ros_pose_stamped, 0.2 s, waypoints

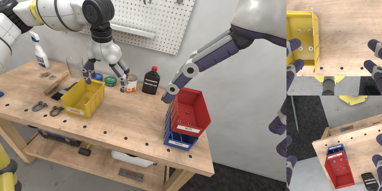R 571 -120 1356, 0 1 -100, -40 92 0, 202, tips 29 -117 235, 29 116 235, -29 116 235, -29 -116 235. L 568 403 1108, 13 8 -99, 63 -77 2, 163, tips 29 95 235, 29 -94 235, -29 -94 235, -29 94 235. Camera 285 -151 1532, 57 54 -62, 77 -62 16
right_pose: {position: {x: 0.5712, y: -0.1204, z: 1.3556}, orientation: {x: -0.206, y: 0.979, z: 0.002, w: 0.001}}
right_gripper: {position: 0.2017}
right_thumb: {thumb_x: 0.0295, thumb_y: -0.1166, thumb_z: 0.2346}
right_index: {index_x: 0.0295, index_y: 0.1164, index_z: 0.2347}
right_middle: {middle_x: -0.0295, middle_y: 0.1164, middle_z: 0.2347}
right_ring: {ring_x: -0.0295, ring_y: -0.1164, ring_z: 0.2347}
left_pose: {position: {x: 0.5682, y: 0.4030, z: 1.1085}, orientation: {x: -0.939, y: -0.336, z: -0.075, w: 0.015}}
left_gripper: {position: 0.1631}
left_thumb: {thumb_x: 0.0295, thumb_y: 0.0947, thumb_z: 0.2352}
left_index: {index_x: 0.0295, index_y: -0.0940, index_z: 0.2350}
left_middle: {middle_x: -0.0295, middle_y: -0.0940, middle_z: 0.2349}
left_ring: {ring_x: -0.0295, ring_y: 0.0943, ring_z: 0.2347}

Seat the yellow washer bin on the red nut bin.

right_pose: {position: {x: 0.5711, y: -0.1206, z: 1.3559}, orientation: {x: -0.206, y: 0.979, z: 0.000, w: 0.000}}
right_index: {index_x: 0.0295, index_y: 0.1163, index_z: 0.2347}
right_middle: {middle_x: -0.0295, middle_y: 0.1163, middle_z: 0.2347}
right_ring: {ring_x: -0.0295, ring_y: -0.1163, ring_z: 0.2347}
left_pose: {position: {x: 0.5362, y: 0.4435, z: 1.0905}, orientation: {x: -0.939, y: -0.337, z: -0.071, w: 0.023}}
left_gripper: {position: 0.1634}
left_thumb: {thumb_x: 0.0295, thumb_y: 0.0946, thumb_z: 0.2352}
left_index: {index_x: 0.0295, index_y: -0.0952, index_z: 0.2348}
left_middle: {middle_x: -0.0295, middle_y: -0.0942, middle_z: 0.2349}
left_ring: {ring_x: -0.0295, ring_y: 0.0940, ring_z: 0.2348}
